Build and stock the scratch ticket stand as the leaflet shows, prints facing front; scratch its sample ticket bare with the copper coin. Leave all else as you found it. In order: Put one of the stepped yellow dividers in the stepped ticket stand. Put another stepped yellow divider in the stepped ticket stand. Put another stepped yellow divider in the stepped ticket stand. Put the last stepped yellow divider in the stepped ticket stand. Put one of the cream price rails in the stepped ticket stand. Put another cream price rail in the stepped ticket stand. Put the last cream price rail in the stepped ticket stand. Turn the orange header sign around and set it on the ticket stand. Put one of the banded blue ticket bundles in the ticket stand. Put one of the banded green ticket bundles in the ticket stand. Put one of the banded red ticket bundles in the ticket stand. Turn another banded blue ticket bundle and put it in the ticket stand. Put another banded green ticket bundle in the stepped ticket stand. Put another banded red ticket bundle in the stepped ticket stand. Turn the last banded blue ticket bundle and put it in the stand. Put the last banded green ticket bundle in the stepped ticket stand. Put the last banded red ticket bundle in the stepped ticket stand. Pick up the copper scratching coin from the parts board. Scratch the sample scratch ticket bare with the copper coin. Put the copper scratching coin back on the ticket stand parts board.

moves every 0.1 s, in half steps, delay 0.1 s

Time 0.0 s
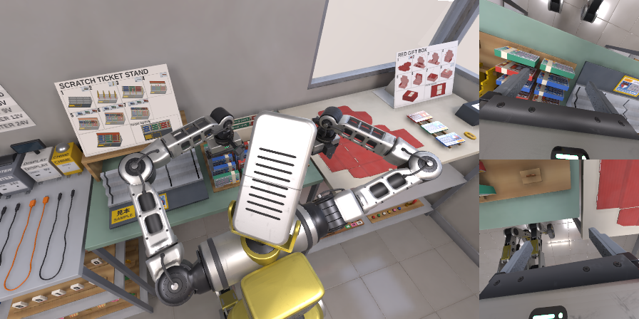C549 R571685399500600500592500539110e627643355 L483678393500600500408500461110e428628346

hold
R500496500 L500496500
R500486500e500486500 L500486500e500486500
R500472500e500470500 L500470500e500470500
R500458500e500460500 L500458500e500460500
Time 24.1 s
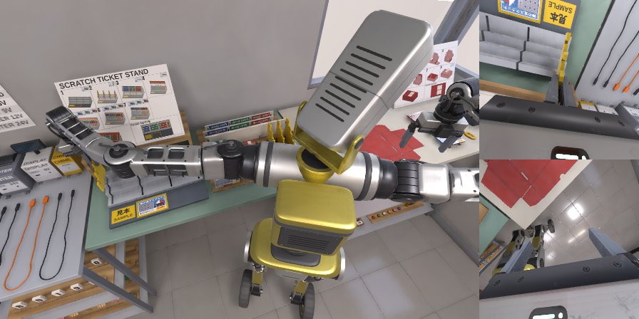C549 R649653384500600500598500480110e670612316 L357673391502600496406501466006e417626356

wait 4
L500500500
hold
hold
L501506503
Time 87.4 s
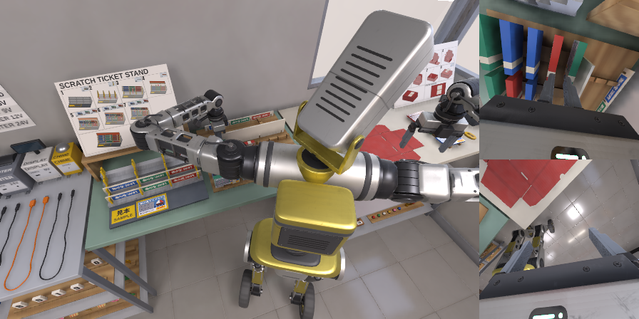C549 R649653384500600500598500480110e670612316 L473691442500600500469500595018e423630386

L530508605e553498585
L529510602e558500577
L528510604e564500573
L528510604502502501500
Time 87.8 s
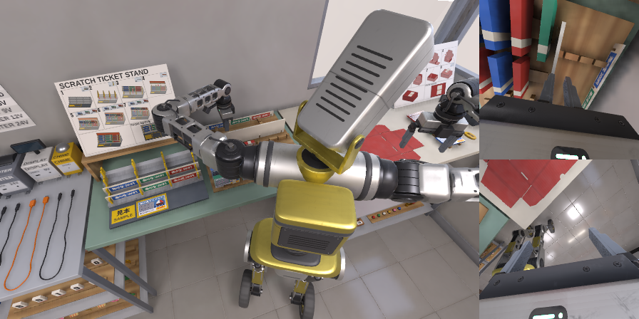C549 R649653384500600500598500480110e670612316 L480693464500600500469500595018e435630405

L528510604
L527510603
L524510592
L521510581
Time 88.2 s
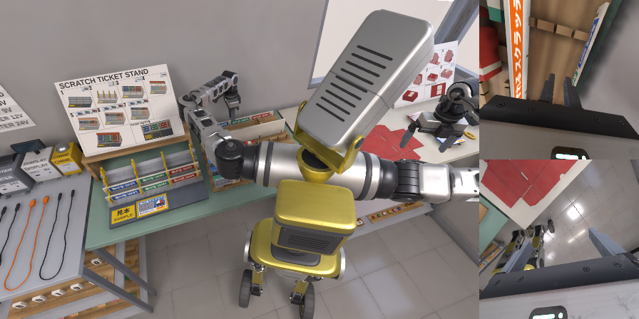C549 R649653384500600500598500480110e670612316 L486695486500600499470501595018e453632420

L518516570
L512532551
L504540532
L498526515
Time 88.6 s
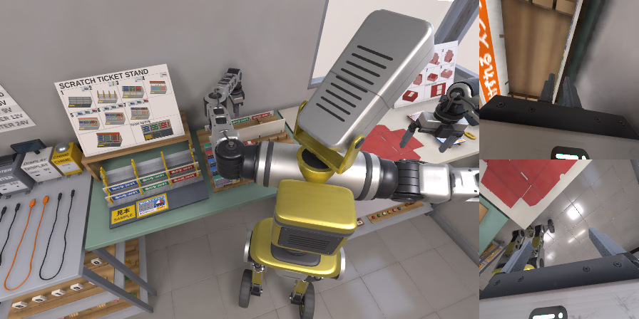C549 R649653384500600500598500480110e670612316 L491700499500600499470501595018e474636429

hold
hold
hold
hold
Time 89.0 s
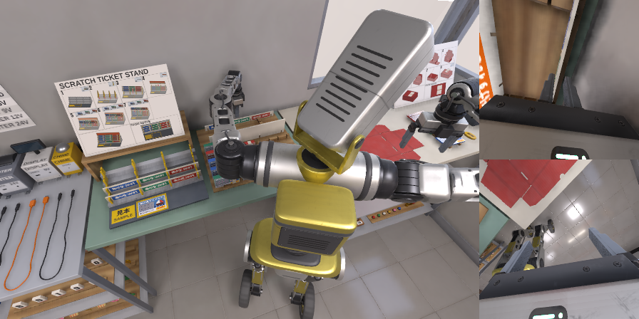C549 R649653384500600500598500480110e670612316 L490702500500600500470500595018e479638429

L500526500
L500550500
L501556498
L501542498
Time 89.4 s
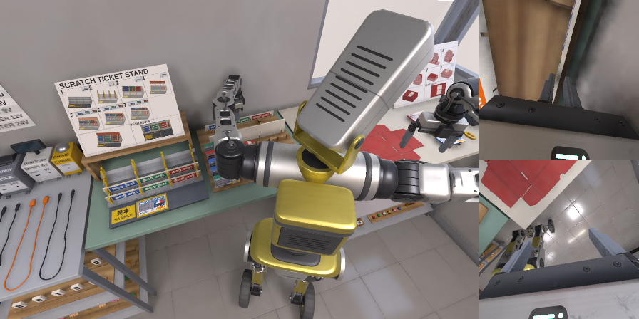C549 R649653384500600500598500480110e670612316 L490711500500600500470500595018e483642429

L500524500
hold
hold
L500500500500500500482
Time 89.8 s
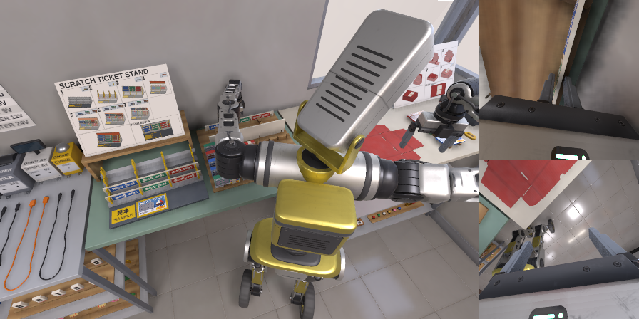C549 R649653384500600500598500480110e670612316 L491714500500600500470500595018e486644429

hold
hold
hold
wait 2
L502464501
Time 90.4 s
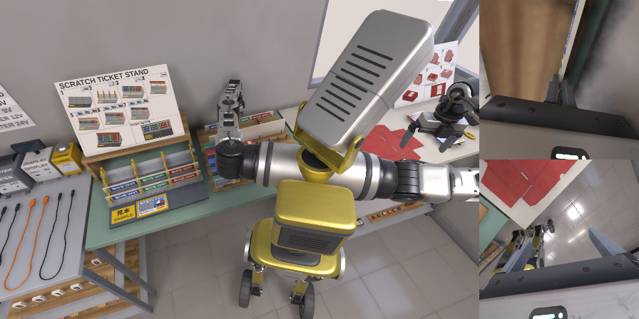C549 R649653384500600500598500480110e670612316 L490714500500600500470500595006e486644429

L501430498
L501428482e422452495
L505448464e417458487
L507458456
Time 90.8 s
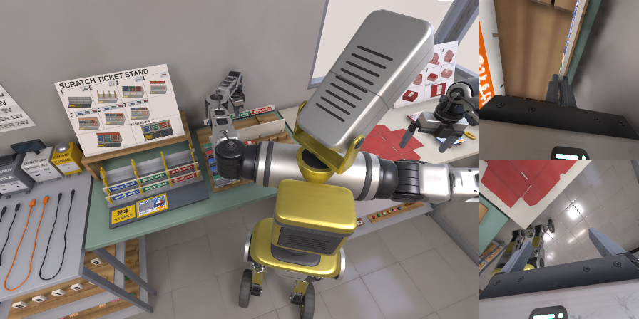C549 R649653384500600500598500480110e670612316 L491702498499600501470499595006e475637429

L509460443
L512466422
L514472407
L516472399
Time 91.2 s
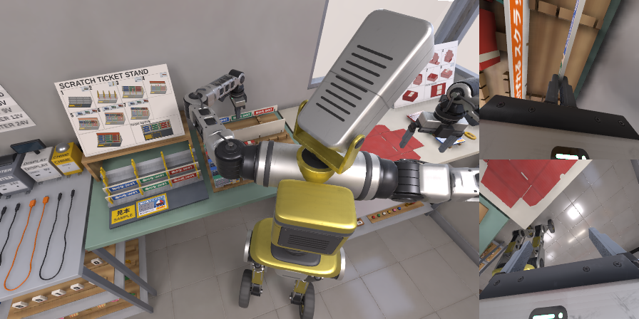C549 R649653384500600500598500480110e670612317 L493694483500600501470499595006e458631423

L516472396e440484456
Re497492498 L516470396e447482460
L516472396e455488463
L516472396e461490464
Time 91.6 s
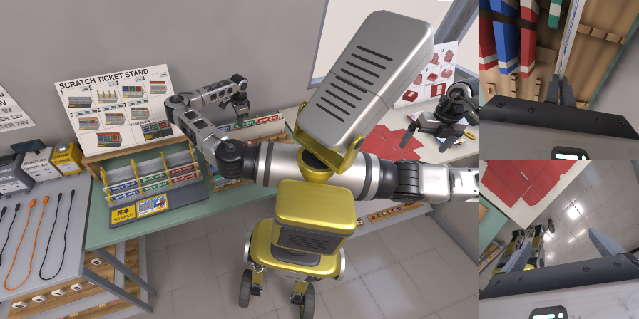C549 R649653384500600500598500480110e670612316 L496688461500600501470499595005e444628414

L504472396e458488457
L483474401
L457480413500498500500
L428488433503498499500
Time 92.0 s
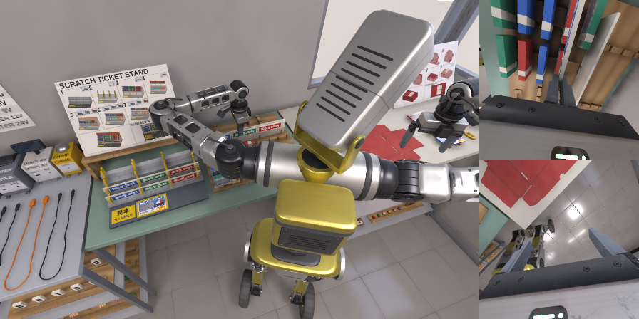C549 R649653384500600500598500480110e670611316 L495682439500600501470499595005e434626404

L409494450
L398498460502500501500
L396500468503500502500
L395500470505498503500
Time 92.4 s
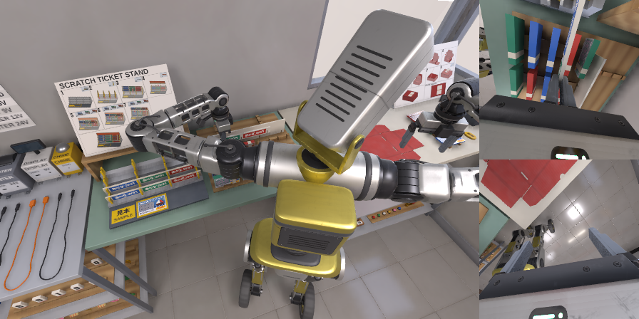C549 R649653384500600500598500480110e670611316 L475681429500600504469497595005e421628383

L396500468
L396500468503500502500e490518393
L396498468503500502500e498520402
L396498468503498502500e505518411
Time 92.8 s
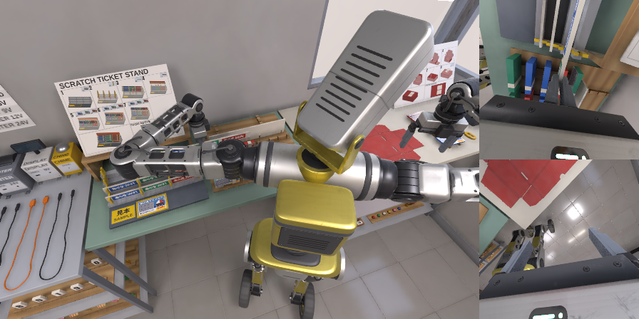C549 R649653384500600500598500480110e670611316 L452681422499600507469493595005e417632359

L396500468505498503500e511512421
L396500468e513510429
L396500468503498502500e514510439
L398500469503498502500e514506448
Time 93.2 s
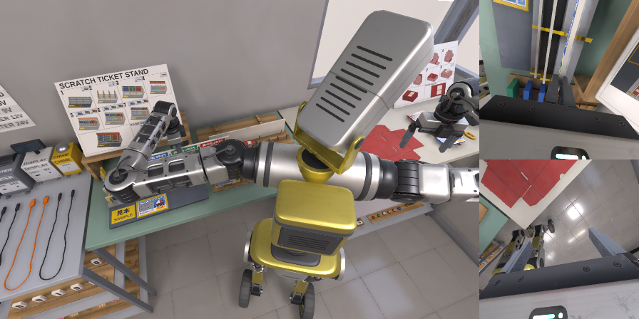C549 R649653384500600500598500480110e670611316 L430681415498600510468490594005e419635341

L397500467504500505500e514508455
L397498467504500505500e512504467
L402502470503498502500e508502477
L415506475503498502500e506506485
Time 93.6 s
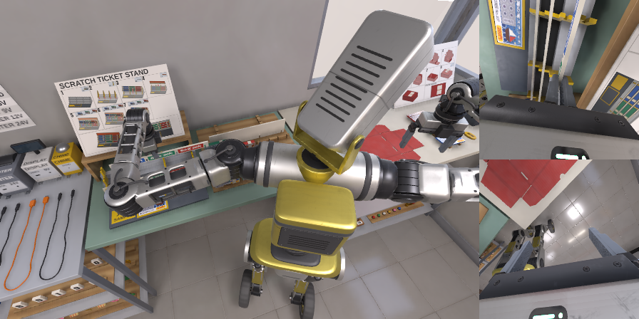C549 R649653384500600500598500480110e670611316 L407681408496599513468487594005e421636331

L436514482
L465530489
L484532496
L496516500
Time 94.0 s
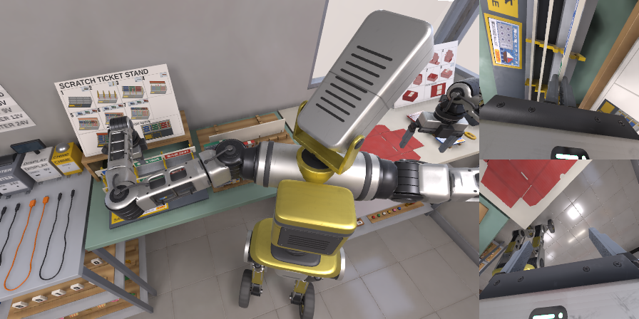C549 R649653384500600500598500480110e670611316 L396686404495599514467485593005e422637329

hold
hold
L500500500
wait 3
L501502498
L499508497503500499500
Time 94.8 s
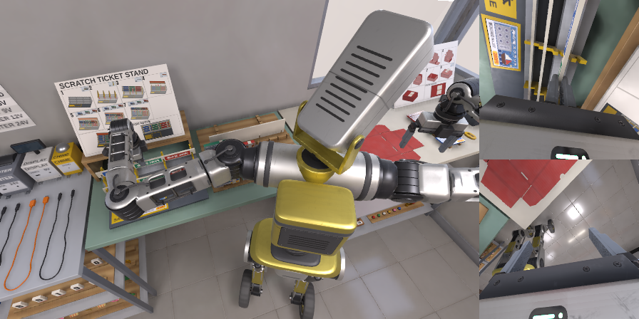C549 R649653384500600500598500480110e670611316 L395687404495599514467485593005e422637329

L499516497
L501520498
L500512500
hold
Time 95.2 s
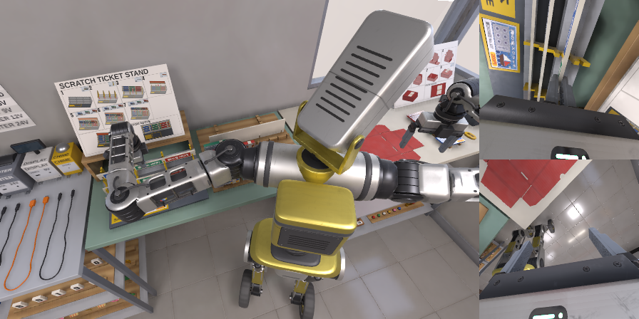C549 R649653384500600500598500480110e670611316 L395690404495599515467484593005e423638328

hold
hold
L500508500
L500514500
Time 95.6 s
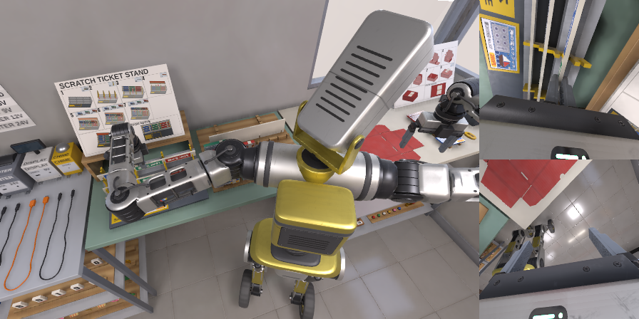C549 R649653384500600500598500480110e670611316 L395691404495599515467484593005e423638328

L500514500
L501512498
L502514497
L501514494
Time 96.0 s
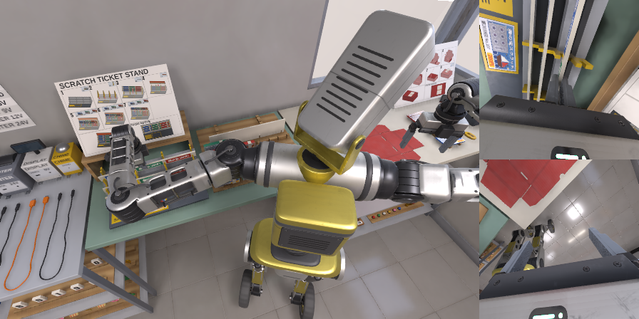C549 R649653384500600500598500480110e670611316 L395692404496599516467483593005e423638328

L503516490494500499500
L503516490488500498500
L501516494482500495500
L501512498478500494500
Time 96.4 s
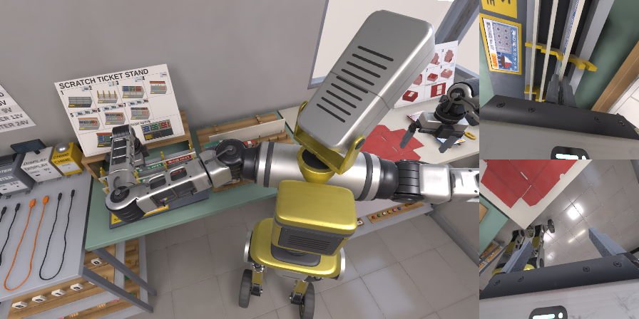C549 R649653384500600500598500480110e670611316 L396694403497599512467488594005e423638328

L503506499482500495500
L501506503490500497500
L499504502497500498500
hold
